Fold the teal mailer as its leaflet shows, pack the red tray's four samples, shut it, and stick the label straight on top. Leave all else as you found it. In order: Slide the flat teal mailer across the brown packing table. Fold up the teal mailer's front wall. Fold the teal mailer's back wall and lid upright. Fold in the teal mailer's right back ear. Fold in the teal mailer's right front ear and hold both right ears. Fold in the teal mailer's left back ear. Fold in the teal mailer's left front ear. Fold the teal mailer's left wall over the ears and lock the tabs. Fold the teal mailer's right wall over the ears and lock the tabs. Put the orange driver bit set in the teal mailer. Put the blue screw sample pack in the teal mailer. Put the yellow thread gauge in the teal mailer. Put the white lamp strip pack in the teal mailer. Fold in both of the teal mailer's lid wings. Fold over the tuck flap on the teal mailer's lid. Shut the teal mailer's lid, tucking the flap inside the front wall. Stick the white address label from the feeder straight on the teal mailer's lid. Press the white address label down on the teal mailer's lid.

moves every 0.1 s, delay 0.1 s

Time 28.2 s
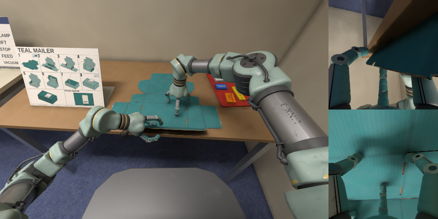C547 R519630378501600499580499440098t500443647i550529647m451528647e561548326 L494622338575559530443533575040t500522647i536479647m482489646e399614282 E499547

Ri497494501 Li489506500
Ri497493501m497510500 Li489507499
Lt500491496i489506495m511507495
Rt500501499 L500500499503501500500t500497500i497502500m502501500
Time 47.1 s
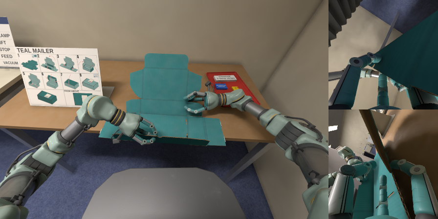C547 R529617371401516505515599497035t500475646i522513647m478512646e604590302 L490620324575566492448566554000t500504645i510494644m496496646e398609286 E499547

hold
R510496497500500492500t500497500i502501500m497502500
R520494496500501484500t500496500i503502500m496502500
R527493494499501478500t500494500i505503500m495503500
R526496491499501476500t500496500i503502500m497502500
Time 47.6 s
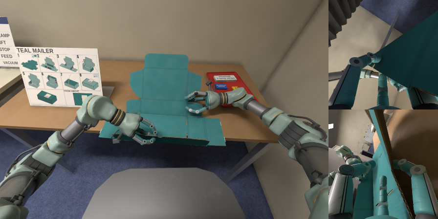C547 R532617371403522505522597497039t500472646i524514647m476514646e607587301 L490620324575566492448566554000t500504645i510494644m496496646e398609286 E499547

R521501489499500475500t500495500i505503500m496503500
R516505487499500475500m497502500
R513509485499500475500t500494500i506503500m494503500
R510509483499501476500i504502500
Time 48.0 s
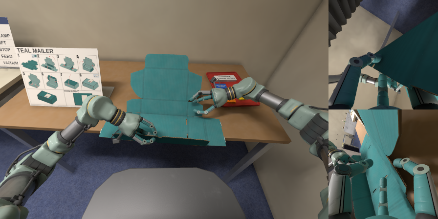C547 R540618368414551506551586496052t500466647i529517647m471517646e616574299 L490620324575566492448566554000t500504645i510494644m496496646e397609286 E499547

R505503477499501480500
R499495471499500485500
R488484465500500491500
R477477464
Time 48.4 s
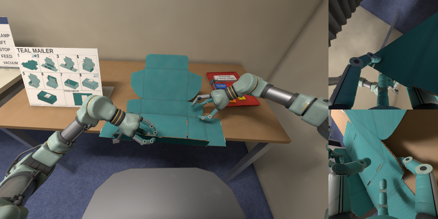C547 R543620361427568506567574494060t500462647i533519647m467519647e620568297 L490620324575566492448566554000t500504645i510494644m496496646e397609286 E499547

R463475469i499499499
R453479478i498498499
R447490491i498497499
R449498501i497496499e471500528
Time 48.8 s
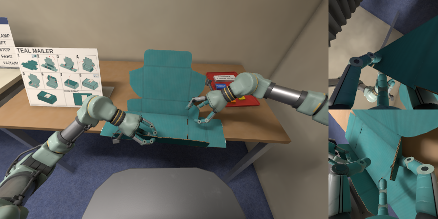C547 R531613351429571506570571494062t500462647i535522647m467519647e620563298 L490621324574566492447565554000t500504645i511495644m496496646e397609286 E499547

R478500501i497495499
R512497497i498496500
R541499496
R551503497500501501500i500499501
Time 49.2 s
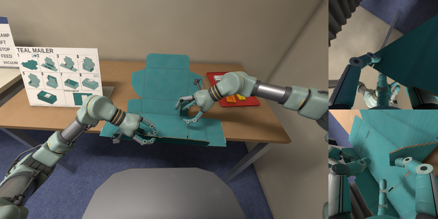C547 R524613351430571506571571494059t500462647i532518646m467519647e617563301 L490620324575566492448566554000t500504645i511494644m496496646e398609286 E499547

R547506494500507501500i501501501
R540505486500513502500i502502500
R534504477501519502500i501502500
R531503471501521503500
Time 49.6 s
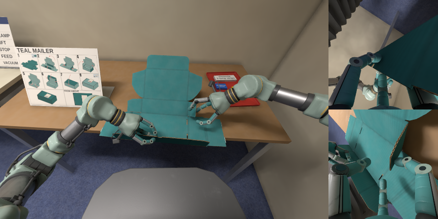C547 R540615349429570512569572488059t500462647i532518647m467519647e629563286 L490620324575566492448566554000t500504645i511494644m496496646e397609286 E499547

R529503469501522503500
R528502468501523504500
R527502469502523504500
R526502467502522504500
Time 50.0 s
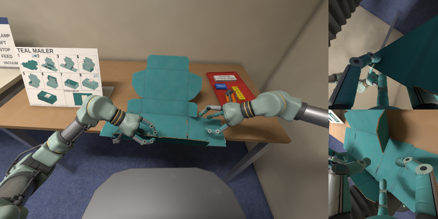C547 R550616340432567531561574473060t500462647i532519646m467519647e639562269 L490620324575566492447566554000t500504645i511494644m496496646e397609286 E499547

R519503462501517503500
R509504458500512502500
R493503463
R479502472
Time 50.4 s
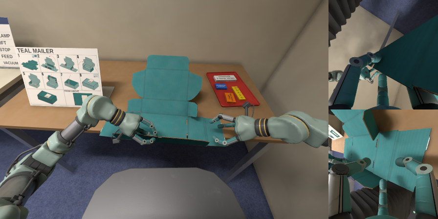C547 R556617330437564544553577463060t500462647i532519646m467519647e643561257 L490620324575566492447566554000t500504645i511494644m496496646e397609287 E499547

R467501485500501500500
R461500497e489515533
R465499514
R472498529
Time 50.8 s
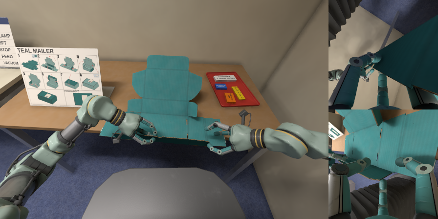C547 R547618324438564545552577462060t500462647i532519646m467519647e641565263 L490620325575566492447566554000t500504645i511494644m496496646e397609287 E499547

R475498539
R472496541m501500500
R463496532
R459497520m500499500
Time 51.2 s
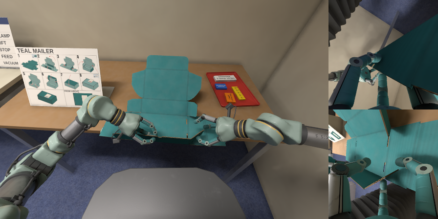C547 R539618334438564545552577462061t500462647i532519646m466520647e636568274 L490620325575566493447565554000t500504645i511494644m496496646e397609287 E499547

R481498506t500506499i492496498m508494498
R510498497500500501500t500515496i482490494m517489494e506494492
R527492492501499503500t500523492i473484488m526484489e519484474
R524484490502497507500t500497501i505503502m495501502
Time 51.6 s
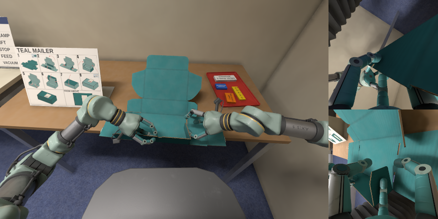C547 R533617338438564545552577462038t500472644i522513643m477514643e633569279 L490620324575566492448566554000t500504645i511494644m496496646e398609286 E499547

R506471497502494512500m487506505
R492462505503492515500i518510507m483509507
R484462516503491517500
R483467523503491517500m496502501e493499514
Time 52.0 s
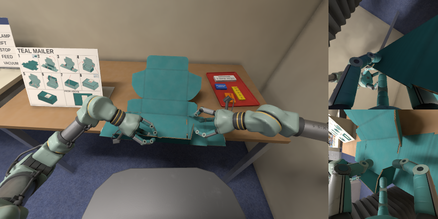C547 R536610337429556543545582466050t500466646i528516646m472517646e636565275 L490621325575566493447565554000t500504645i511494644m496496646e397609286 E499547

R485477531503491517500m498501500e487519517
R487485538503492516500m500500499e482537518
R489492543503492517500m501500500e476548520
R489494547503491518500e468553524
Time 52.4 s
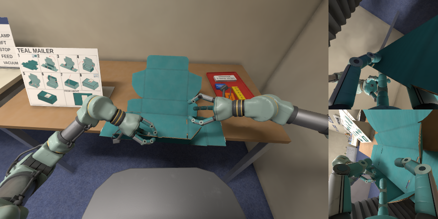C547 R530601348415539536531591474055t500465646i531517647m469518647e631572281 L490620324575566492447566554000t500504645i511494644m496496646e397609286 E499547

R489495547504491518500
R492495533503494514500
R495496517
hold
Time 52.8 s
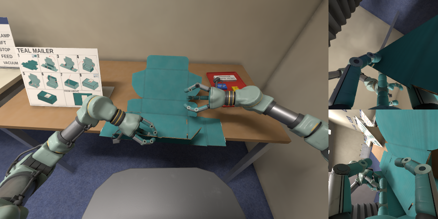C547 R527599361407523529517596478055t500465646i531518647m469518647e623584287 L490620324575566492448566554000t500504645i511494644m496496646e397609286 E499547

hold
hold
R500501499
R501510501
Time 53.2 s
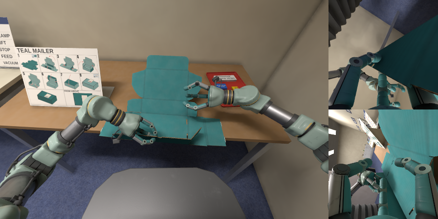C547 R527599363406520528514597479055t500465646i531518647m469518647e622585287 L490620324575566492447565554000t500504645i511494644m496496646e397609286 E499547

R502520502500501499500
R502524500
R501521497
R499513491501499501500
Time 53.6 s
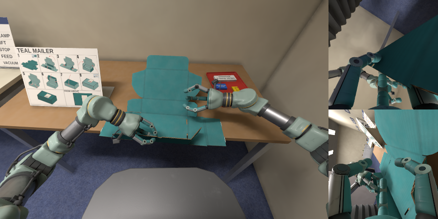C547 R528604363407521529515597479055t500465646i531518647m469518647e621588287 L490620324575566492447566554000t500504645i511494644m496496646e397609286 E499547

R497504486501496501500
R496499480500494501500
R496498478499494501500i498504500 L500500499499500500500
R496499477499494501500i498504500 L500500500497500500500
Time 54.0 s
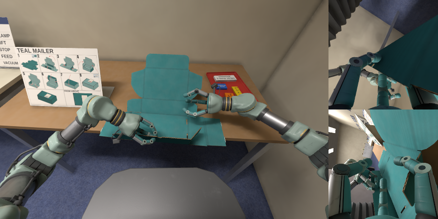C547 R527607359405520526515597481055t500465646i533514647m469518647e621590285 L490620324575566492447566554000t500504645i511494644m496496646e397609286 E499547

R496500477499495501500i498505500 L500500501496500501500
R496502477499495501500i499506500 L500500502494501501500
R496503477499495501500i499507500 L500500503492501501500
R496505478499495501500i499508501 L500500505490501501500
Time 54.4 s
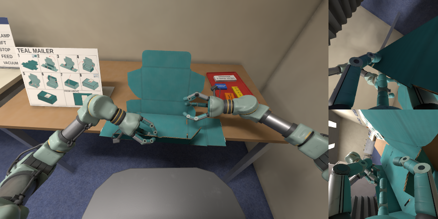C547 R526606353404519521516597482053t500465646i531513646m469518647e623590283 L490620325574566491447567552000t500504645i511494644m497496646e398609287 E499547

R497506479499496501500i500509501 L500500506488500501500
R499507481501496501500i500510501 L500500507486500501500
R500508483504495501500i501510501 L500501507485500501500
R500507488507495500500i503510501 L500501506489501501500
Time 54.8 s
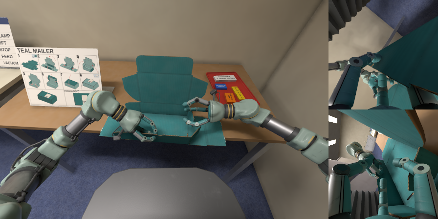C547 R525608346403519516516597484053t500465646i528516646m469518647e624591279 L490620327574565481446573542000t500504645i511494644m497495646e401607292 E499547

R499507491508495500500
R498507494508497500500
R496507495507499500500i500511500
R492507498504504500500
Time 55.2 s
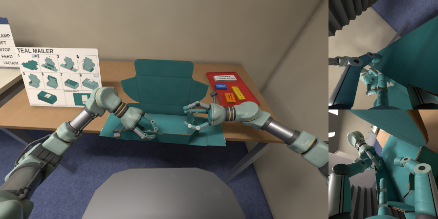C547 R526609344403518514517598494055t500465646i532516647m469518647e624593278 L490620328573564476446576537000t500504645i511494644m497495646e402606293 E499547

R487508500501509500500
R483508501500513501500m499505500
R481508502499514501500m498507500 L500500499499500500500
R485508501499511501500m497508500
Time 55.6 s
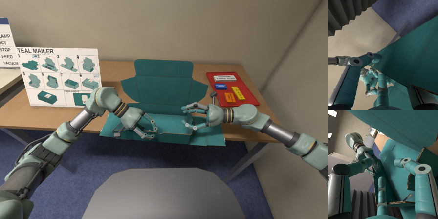C547 R523609345405518524518598497051t500465646i529517647m472512646e624593278 L490620328573564476446576537000t500504645i511494644m496495646e402606294 E499547

Rm496509500
Ri503510500m496510500
Rm496511500
R497508497500500502500m496511500
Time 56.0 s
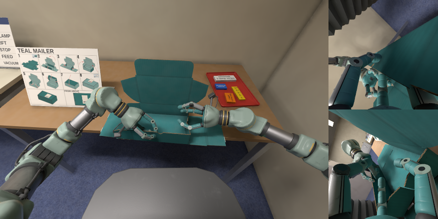C547 R520609346407519531518598495052t500465646i529517646m470513646e625592278 L490620328573564476446576536000t500504645i511494644m497495646e402606294 E499547

Ri504510501m497512500
Rm497512500
Ri504510501m497513500
Rm497513500
Ri504510500m497514500 Lt500478484i473515478m528519472
Lt500492493i484508490m514510487
